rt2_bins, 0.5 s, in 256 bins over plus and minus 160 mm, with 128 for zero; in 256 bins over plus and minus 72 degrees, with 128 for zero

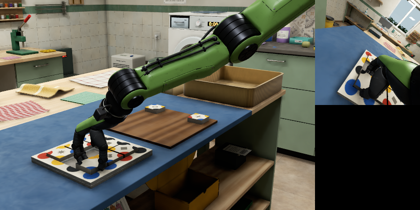R 432 -666 30, 1 -1 -100, -12 -99 1, 48, tips 16 15 124, 23 78 126, 6 78 125, -10 44 56. Base. Camera 1030 -140 411, -83 -48 -29, -50 87 0

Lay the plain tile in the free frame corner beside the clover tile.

0 128 128 128 128 128 128 99 127 106 131 129 142 130 128 141 130 128 128 128 128 128 128
